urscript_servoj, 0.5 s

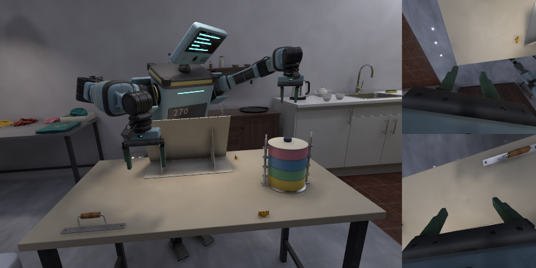R joints 134 56 -117 83 -77 83 55, 543 -419 996, 0 1 -100, -52 -85 -1, 104. L joints 139 40 -105 75 106 -105 -19, 555 321 1128, -8 12 -99, -79 -61 0, 50. Torso joints 439. Base. Camera 1196 -609 1287, -81 51 -29, 55 84 -5
servoj([2.3371, 0.9860, -2.0337, 1.4528, -1.3451, 1.4403, 0.9574]) # right
rq_move(13) # right
servoj([2.4249, 0.6913, -1.8387, 1.3056, 1.8458, -1.8258, -0.3344]) # left
rq_move(138) # left
set_torso([0.439])
set_base([0.000, 0.000, 0.0000])

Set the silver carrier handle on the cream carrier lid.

servoj([2.2025, 1.1018, -2.0194, 1.1827, -1.3736, 1.3882, 0.5713]) # right
servoj([2.4241, 0.6904, -1.8391, 1.3046, 1.8456, -1.8258, -0.3347]) # left
set_base([0.000, 0.000, -0.0001])
